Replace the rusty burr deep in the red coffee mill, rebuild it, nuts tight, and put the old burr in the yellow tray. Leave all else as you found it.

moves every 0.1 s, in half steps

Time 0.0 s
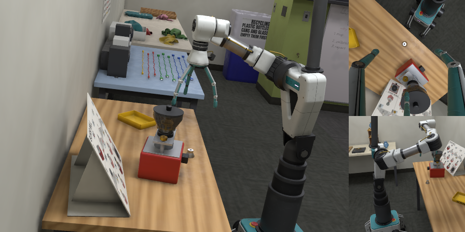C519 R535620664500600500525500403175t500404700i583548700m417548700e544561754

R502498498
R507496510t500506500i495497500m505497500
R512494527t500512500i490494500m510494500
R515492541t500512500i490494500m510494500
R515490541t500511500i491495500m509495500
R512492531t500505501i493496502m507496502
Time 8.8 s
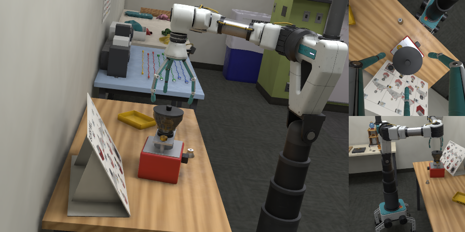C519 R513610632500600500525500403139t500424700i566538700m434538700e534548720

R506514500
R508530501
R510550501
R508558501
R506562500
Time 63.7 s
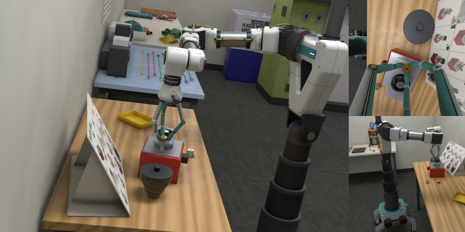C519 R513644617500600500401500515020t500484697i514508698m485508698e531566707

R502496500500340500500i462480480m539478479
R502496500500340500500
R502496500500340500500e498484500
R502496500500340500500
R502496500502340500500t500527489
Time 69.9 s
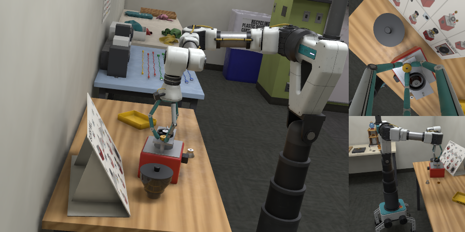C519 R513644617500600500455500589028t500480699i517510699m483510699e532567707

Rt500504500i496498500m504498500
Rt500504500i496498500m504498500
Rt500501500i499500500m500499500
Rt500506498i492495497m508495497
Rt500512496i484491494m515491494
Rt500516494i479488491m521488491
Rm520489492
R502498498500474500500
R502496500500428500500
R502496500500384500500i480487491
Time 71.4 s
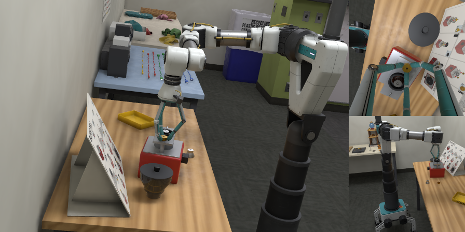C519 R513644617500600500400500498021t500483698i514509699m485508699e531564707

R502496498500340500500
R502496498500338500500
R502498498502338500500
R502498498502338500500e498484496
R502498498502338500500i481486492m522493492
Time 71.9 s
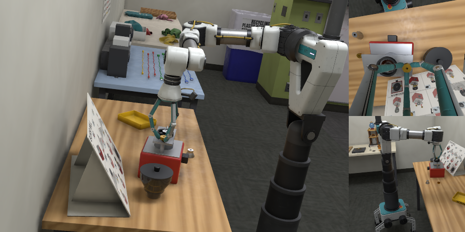C519 R513644617500600500455500411021t500483698i514509699m485508699e531562706

R504496498500338500500
R504498498500338498500
R504498498500340500500e500492502
R504498498500340500500
R504498498500340500500
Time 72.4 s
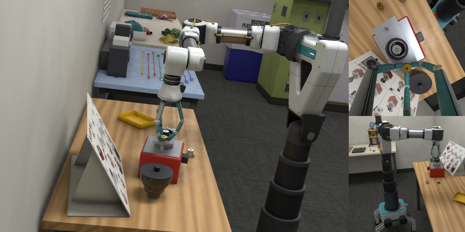C519 R513644617500600500557500418021t500483698i515508699m486509699e531560706

R504498498500338500500e500492502
R504498498500338500500
R504498500500338500500
R504498500500338500500e498488498
R504498500500338500500
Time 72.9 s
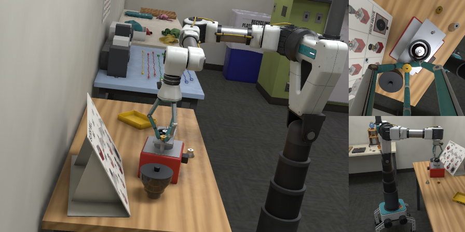C519 R513644617500600500599500512021t500483698i515508699m486509699e531558706

R504498500500338500500i480488492
R504498500500364500500
R502498500500412500500
R502498500500456502500
hold
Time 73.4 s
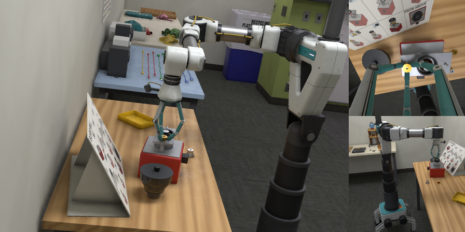C519 R513644617500600500560500580021t500483698i515508699m486509699e530557706

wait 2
R502498500500500500500
hold
Rt500507498i489494496m511496497
R502498500500502500500t500501500i500500501m500500501
R502498500500504500500t500499500i501500500m499500500
R502498500500506500500t500499500i501501500m499501500
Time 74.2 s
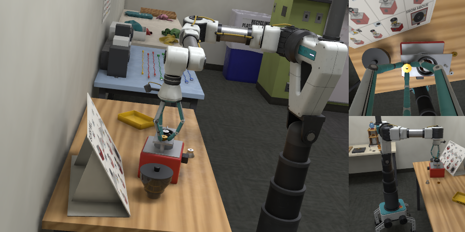C519 R513644617500600500559500581024t500481699i516509700m484509700e530557706

R502496498500532500500t500498499i502501499m499501499e500496498
R502490498500576500500t500498500i502501500m498502500
R502486498500618500500t500497500i502501500
R502488498500644500500t500498500i503502500m498501500e500500500
R502492498500654500500t500498500m498501500e500502500
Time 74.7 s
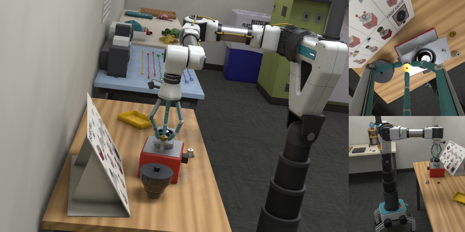C519 R513643617500600500591500542031t500478699i519511699m482511699e531557706

R502494498500658500500t500499501m498501500e500502498
R504496498502658500500t500499501
R504496500502660500500
R504498500502660500500m499500500
R502498498500660502500e500506500
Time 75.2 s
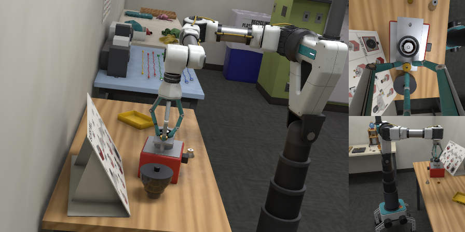C519 R513642617500600500581500441035t500476699i521512699m480512699e531558706

R502498498500660502500
R502498498500660502500
R502498498500660500500
R502498500500660500500e500508502
R502498500500660500500
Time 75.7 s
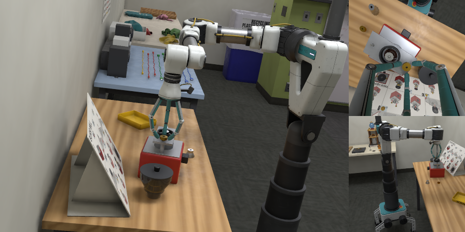C519 R513642617500600500487500401035t500476699i521512699m479512699e531560706

R502496500500660500500
R504498498500658500500
R504498498500658500500e502512504
R504498498500660502500
R504498498500660502500
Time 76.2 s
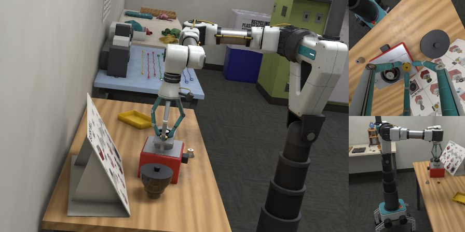C519 R513642617500600500407500464035t500476699i521512699m479512699e531561707

R504500500500660500500e502512504
R502500500500660500500
R500504500500660500500
R502508498500660500500e502518502
R502510498500634500500e502516502
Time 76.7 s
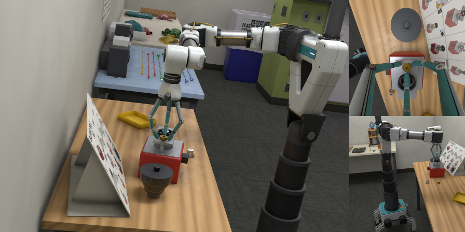C519 R513643617500600500424500565035t500476699i521512699m480512699e531564707

R502506498500588502500e500506500
hold
Rm499501501
R504498498500504500500
hold
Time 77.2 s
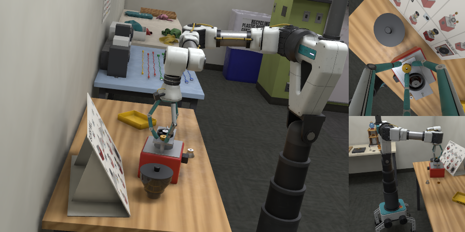C519 R513644617500600500454500589035t500476699i521512699m479512700e531565707

hold
Rt500505500i496498500m505497500
hold
Rt500505500m505497499
Rt500505500i496498500m505497499
Rt500505500m501499500
Rt500501500i500499500
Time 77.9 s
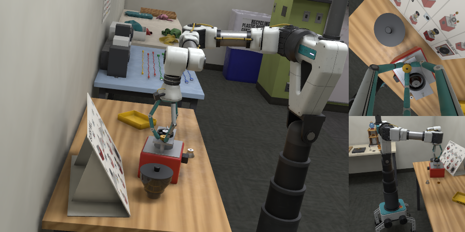C519 R513644617500600500454500589022t500483699i516509699m485509699e531565707

R502498500t500506497i493495497m509495497
Rt500512495i485491494m517490493
Rm516491494
Rm514491495
R502496500500474500500
R502496500500428500500
R502496500500384500500i487492496
R502496498500356500500e498484498
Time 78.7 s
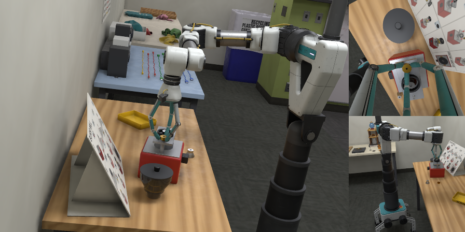C519 R513644617500600500425500566022t500483699i515509699m485509699e531565707

R502496498500346500500
R502496498500340500500
R502496500500340500500t500512496i488490495m516492494
R502496500500338500500t500513496i487490494m517492493e500490502
R502496500500340500500t500515495i485488493m519490492
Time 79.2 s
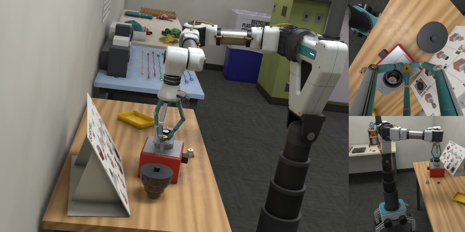C519 R513644617500600500406500466022t500483699i515509699m485509699e531563706

R502496498500338500500t500517495i482488492m520489492e498482498
R502494498500338500500
R502494498500338500500m519488492
R502494498500338500500
R502494498500340500500e500490502
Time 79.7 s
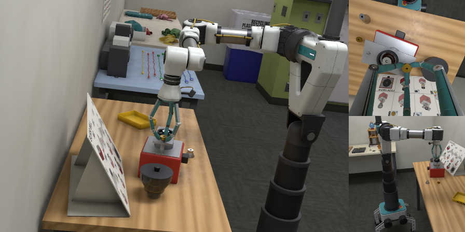C519 R513644617500600500487500401021t500483699i515509699m485509699e531560706

R502494498500340500500
R502494498500340500500
R502494498500338500500e500490502
R502494498500338500500
R502494498500338500500e500488502
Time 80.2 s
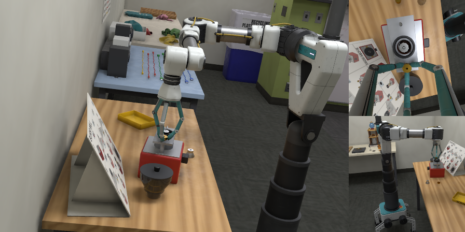C519 R513644617500600500581500442021t500484699i515509699m485509699e531558706

R502494498500338500500
R502494498500338500500i482486492e500490502
R502494498500338500500
R504494498500340500500e500488504
R504494498500340500500
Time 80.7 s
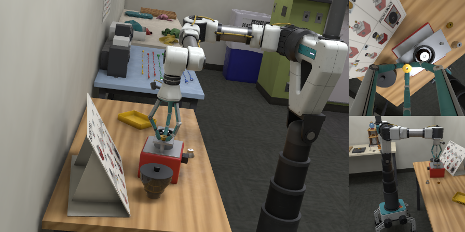C519 R513644617500600501590500544021t500484699i515509699m485509699e530557706

R504494498500364500500
R502494498500410500500
hold
hold
hold
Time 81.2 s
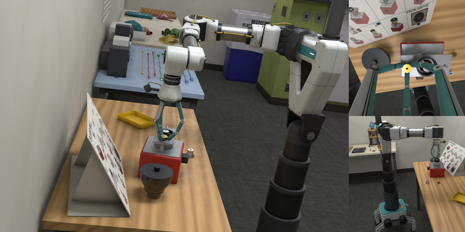C519 R513644617500600501557499582021t500484699i515509699m485509699e530556705

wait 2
R502494500500502500500t500508498i491493497m510493497
R504494500500504500500t500499500i500500501m500500501
R504494500500506500500i501500500m499500500
R504494500500514500500t500499499i501501499m499501499
R504492500500552500500t500498500i501501499m499501499e500496504
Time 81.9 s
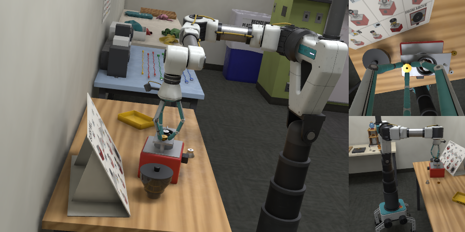C519 R513643617500600500561500579026t500482699i517510699m483511699e530556706

R504490500500596500500t500498500i502501500m498501500e500496504
R504488500500632500500t500495500i503502500m496501500e500498504
R504490500500650500500t500496500i503501500m497501500e500502504
R502492500500658500500i502501500e500504502
R502496498502660500500e500506500
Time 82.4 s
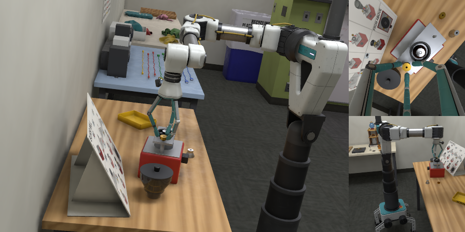C519 R513642617500600500600500502034t500477699i520512699m480512699e531555706

R502498498502660500500
R504498498502660500500
R504498498500660502500e500506500
R502498500500660502500
R502498500500660502500
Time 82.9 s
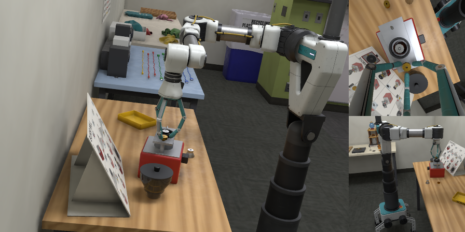C519 R513642617500600500549500413034t500477699i520512699m480512699e531557706

R502498500500660500500
R502498498500660500500e500506500
R502498498500660500500
R502498498500660500500
R504498498500660500500
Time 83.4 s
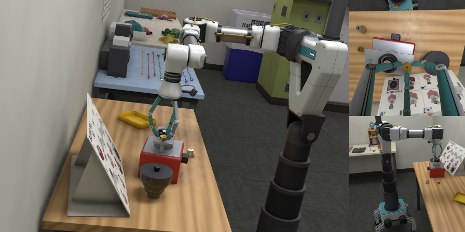C519 R513642617500600500447500415034t500477699i520512699m480512699e531558706

R502498500500660500500e502510506
R502498500500660500500
R502496498500660502500
R504498498500660502500e500508500
R504500498500660500500
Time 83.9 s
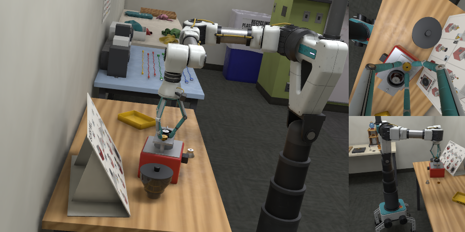C519 R513642617500600500400500506034t500477699i520512699m480512699e531560707

R504502500500660500500
R502506500500660500500e502516504
R502510500500652500500
R502508498500612502500
hold
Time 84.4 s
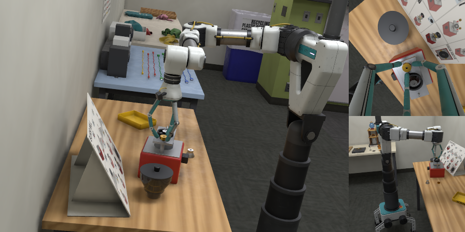C519 R513643617500600500448500586034t500477699i520512699m480512699e531563707

R504500498500528500500
hold
hold
hold
Rt500502500i499499500m502499500
Rt500504500i497498500m504498500
